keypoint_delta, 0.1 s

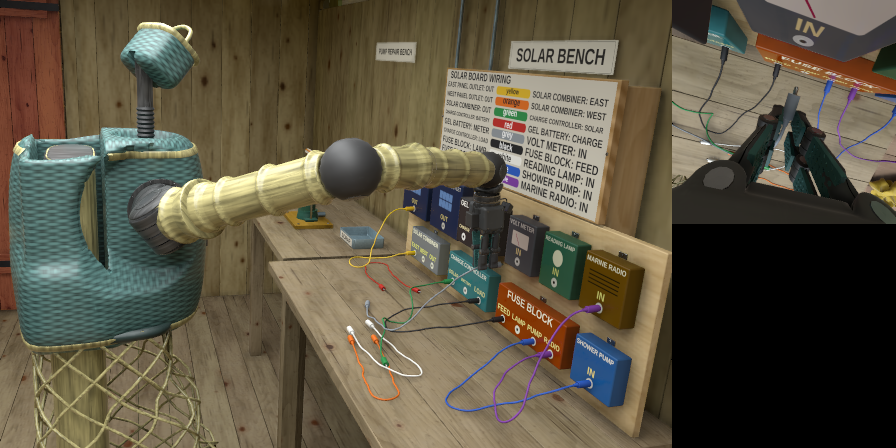R 398 470 1501, 9 100 3, 29 0 -96, 13. Base. Camera 726, 1 26 97, 100 -5 0

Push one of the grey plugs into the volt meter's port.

R519498507506499488499499514 B500500500
